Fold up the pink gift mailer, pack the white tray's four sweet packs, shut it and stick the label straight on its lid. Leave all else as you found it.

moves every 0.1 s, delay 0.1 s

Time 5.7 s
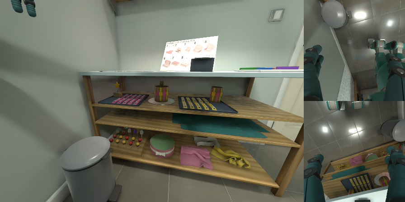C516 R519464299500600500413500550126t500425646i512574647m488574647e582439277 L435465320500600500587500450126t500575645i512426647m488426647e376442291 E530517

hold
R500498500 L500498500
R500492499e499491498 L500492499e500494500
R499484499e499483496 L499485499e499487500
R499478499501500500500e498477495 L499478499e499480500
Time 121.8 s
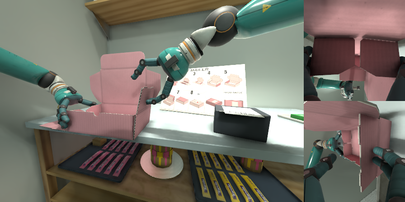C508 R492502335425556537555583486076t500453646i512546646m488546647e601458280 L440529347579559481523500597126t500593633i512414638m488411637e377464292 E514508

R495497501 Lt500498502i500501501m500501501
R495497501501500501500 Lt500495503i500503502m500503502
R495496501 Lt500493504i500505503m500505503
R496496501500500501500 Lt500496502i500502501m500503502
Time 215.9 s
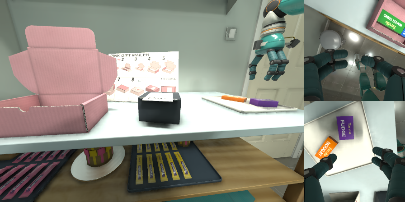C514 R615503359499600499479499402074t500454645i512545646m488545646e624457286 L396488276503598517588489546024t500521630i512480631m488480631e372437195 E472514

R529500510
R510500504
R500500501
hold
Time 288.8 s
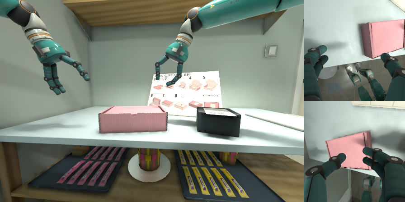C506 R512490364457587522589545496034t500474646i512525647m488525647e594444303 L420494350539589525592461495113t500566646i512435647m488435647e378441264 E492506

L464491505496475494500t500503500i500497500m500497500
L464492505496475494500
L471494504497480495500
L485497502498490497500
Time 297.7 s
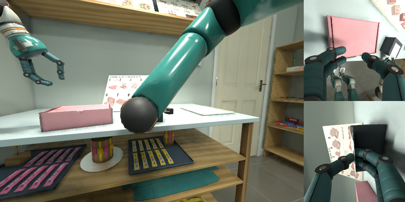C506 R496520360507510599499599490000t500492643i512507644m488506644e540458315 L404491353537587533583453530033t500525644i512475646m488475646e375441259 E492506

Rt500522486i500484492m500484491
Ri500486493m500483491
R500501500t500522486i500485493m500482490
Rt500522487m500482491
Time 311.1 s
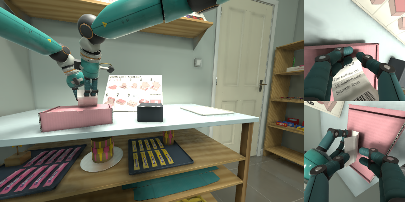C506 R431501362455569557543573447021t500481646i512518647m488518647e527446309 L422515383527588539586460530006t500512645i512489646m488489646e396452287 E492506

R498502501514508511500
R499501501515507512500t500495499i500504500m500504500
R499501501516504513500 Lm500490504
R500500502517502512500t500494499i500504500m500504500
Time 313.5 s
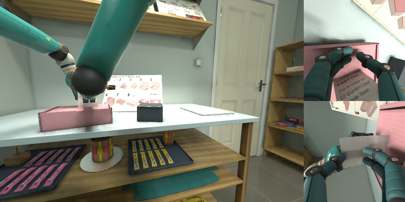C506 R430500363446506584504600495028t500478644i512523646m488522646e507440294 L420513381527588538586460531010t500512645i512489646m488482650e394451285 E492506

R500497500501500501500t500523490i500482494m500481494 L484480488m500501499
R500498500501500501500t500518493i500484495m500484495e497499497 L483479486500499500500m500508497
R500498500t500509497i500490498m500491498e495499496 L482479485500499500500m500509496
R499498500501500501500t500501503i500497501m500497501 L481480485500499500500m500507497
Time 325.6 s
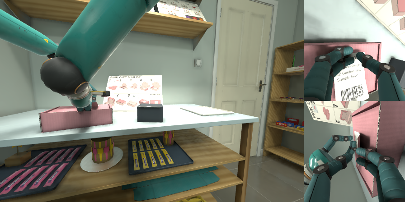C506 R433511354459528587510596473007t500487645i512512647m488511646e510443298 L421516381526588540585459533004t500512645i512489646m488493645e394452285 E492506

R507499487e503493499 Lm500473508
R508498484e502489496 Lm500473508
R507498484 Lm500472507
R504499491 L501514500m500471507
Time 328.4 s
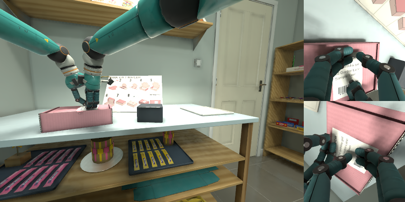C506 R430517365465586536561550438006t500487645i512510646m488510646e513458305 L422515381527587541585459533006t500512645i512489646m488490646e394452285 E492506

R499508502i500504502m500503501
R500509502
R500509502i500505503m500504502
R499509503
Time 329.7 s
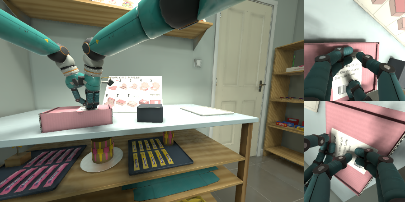C506 R430517365464586537560551439004t500487645i512508645m488508645e514458306 L422515381527587541585459532006t500512645i512489646m488489646e394452285 E492506

R503511493i500515505m500513505
R503512492m500515505
R503512492i500517506m500516505
R502512494i500518506m500517505
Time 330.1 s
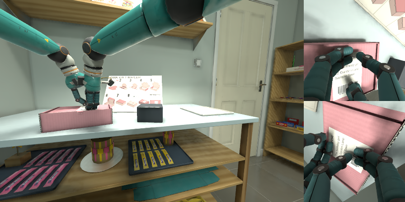C506 R431518362464586537560552439003t500487645i512507645m488507645e517455307 L422515381527587541585459533006t500512645i512489646m488489646e394452285 E492506

Ri500519505m500518505
Ri500520505m500518505
Ri500521505m500519505
R501513498i500521506m500520506
Ri500521506m500520505
Ri500522506m500521505
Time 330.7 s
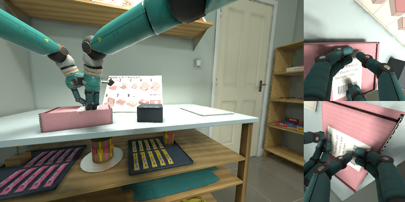C506 R431517362464586537560552439005t500487645i512509645m488509646e518454307 L422515381527587541585459533006t500512645i512489646m488489646e394452285 E492506

L498515497
Ri500523506m500521505 L498514493
Ri500523506m500522505 L499514489
Ri500524506 L499514488
R501513498 L498514488
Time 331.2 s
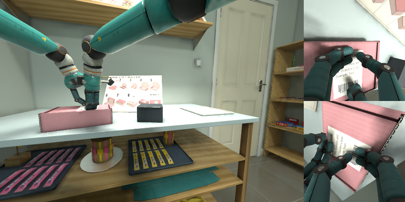C506 R431517362464586537560552439006t500487645i512510646m488510646e518454307 L422515379527587541585458532006t500512645i512489646m488489646e391450283 E492506

Ri500524506m500522506 L498514488m500469506
Ri500524506 L498514487
Ri500524506 L499514487
L499514487
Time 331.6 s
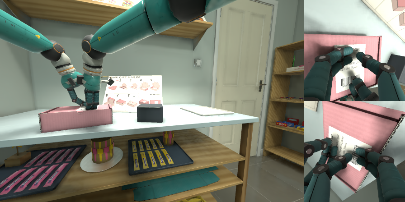C506 R431517362464585537560552439008t500487645i512511647m488512646e518454307 L422515375527587541585458532006t500512645i512489646m488489646e388449280 E492506

R502514498i500524505 L498514488
L498514491
Lm500470506
R502513498
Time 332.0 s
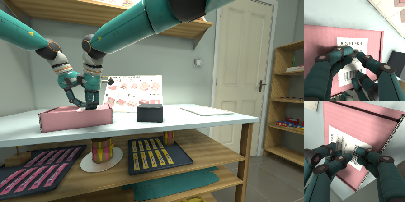C506 R431517362464585537560552439008t500487645i512512647m488512647e518454307 L422516372527587542585458532006t500512645i512489646m488489646e387448278 E492506

hold
hold
R504506497t500497501i500525504m500522504 L494506498t500503500i500497500m500467506
R506497497499500499500t500495500i500527503m500524503 L490498500499500501500t500504500i500495500m500465505
R507491498i500526502m500523502 L486490502500500500500t500505500i500495500m500464504
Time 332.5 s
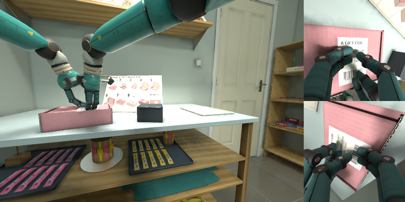C506 R432516361464586537560551439012t500487645i512515648m488515648e518453307 L422515371527587541585459533007t500513645i512489647m488488647e387448278 E492506

R508486498500500500500t500496500 L485487501500500500500
R512483499t500496500i500512499m500506499 L484486494t500504500i500495500m500479499
R517480499501500501500t500494500i500494498m500495498 L483484486500500501500t500505500i500495500m500495498
R522480499i500485497m500488497 L481483480499500502500t500505500i500494500m500517497
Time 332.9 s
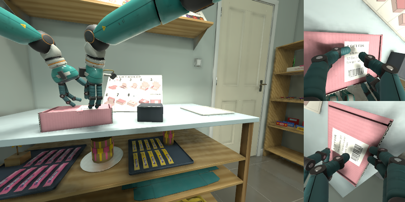C506 R437509360464586537560552439041t500480645i512540649m488536649e526445308 L415508370527587541585459533033t500519645i512483646m488453651e383445272 E492506

R526480499t500496500i500501498m500493498 L479483478t500504499m500497498
R528481500t500496500i500492498m500494498 L478484476498500501500t500492497i500504498m500491499
R527481500t500495500i500497499m500500499 L479484476498500501500t500506500i500494500m500510497
R527481499 L479484476498500502500
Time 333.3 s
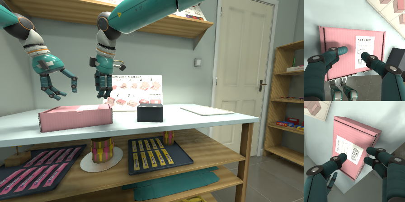C506 R448500360463585538560552439037t500475645i512531647m488527647e538438309 L406501360525588539586461533035t500519644i512480646m488453649e377443263 E492506

R528480499t500494500i500501500m500504500 L479484476498500502500t500512502i500490501m500515498
R528480499t500496500 L479484476498500501500
R527481500t500496500i500504500m500504500 L479485476498500501500t500505500i500495500m500499500e492494479
R527481500t500496500i500504500m500504500 L478484476498500502500t500505500i500495500m500497500e492496479
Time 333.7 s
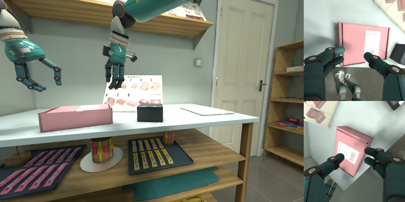C506 R458492359463585537560552439043t500470645i512529647m488529646e547433308 L398495351523590538587463534041t500529646i512472647m488470647e373442255 E492506

R526482500 L480485478498500502500
R517489500 L487491486
hold
hold
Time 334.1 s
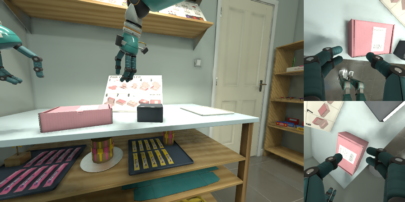C506 R468485359463585537560552439050t500466645i512533647m488532646e557430307 L390489342521591536587466535049t500534646i512467647m488468647e370441247 E492506

hold
hold
hold
hold
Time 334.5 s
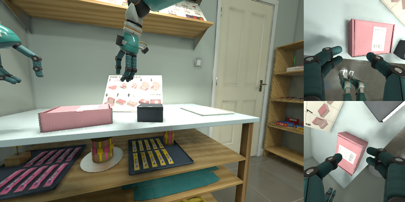C506 R468485359464585537560552439050t500466645i512533647m488533646e557430307 L390489342521591536587466535050t500534646i512467647m488467647e370441247 E492506

hold
hold
hold
hold
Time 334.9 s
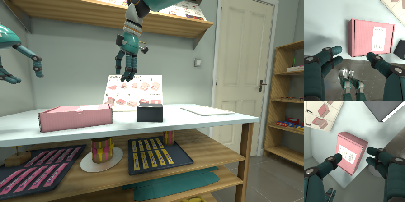C506 R468485359464585537560552439050t500466645i512533647m488533646e557430307 L390489342521591536587466535050t500534646i512467647m488467647e370441247 E492506

hold
hold
hold
hold
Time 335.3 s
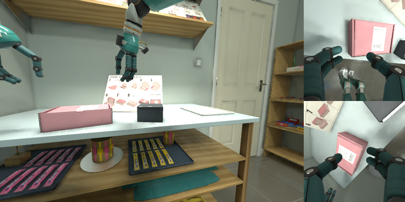C506 R468485359464585537560552439050t500466645i512533647m488533646e557430307 L390489342521591536587466535050t500534646i512467647m488467647e370441247 E492506

done
